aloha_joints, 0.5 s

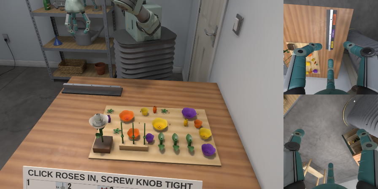R joints -1 136 8 108 -74 97 79, 348 -400 343, 0 0 -100, 0 100 0, 142, tips 0 -82 147, 71 41 147, -71 41 147. L joints 136 43 -111 93 -103 125 -79, 462 270 364, 3 2 -100, 15 -99 -2, 62, tips 0 46 147, 30 -18 147, -30 -18 147. Torso joints 313. Base. Camera 492 1307 672, -28 -76 -58, -94 34 0
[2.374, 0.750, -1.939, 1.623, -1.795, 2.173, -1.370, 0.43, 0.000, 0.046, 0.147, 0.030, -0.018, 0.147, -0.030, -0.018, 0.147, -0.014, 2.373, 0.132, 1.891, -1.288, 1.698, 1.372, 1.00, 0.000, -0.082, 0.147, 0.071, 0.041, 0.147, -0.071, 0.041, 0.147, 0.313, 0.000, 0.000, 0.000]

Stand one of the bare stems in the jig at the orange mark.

[2.505, 1.006, -2.140, 1.624, -1.958, 2.230, -1.583, 0.18, 0.000, 0.022, 0.146, 0.016, -0.009, 0.146, -0.016, -0.009, 0.146, -0.015, 2.374, 0.133, 1.891, -1.288, 1.698, 1.372, 1.00, 0.000, -0.082, 0.147, 0.071, 0.041, 0.147, -0.071, 0.041, 0.147, 0.313, 0.000, 0.000, 0.000]
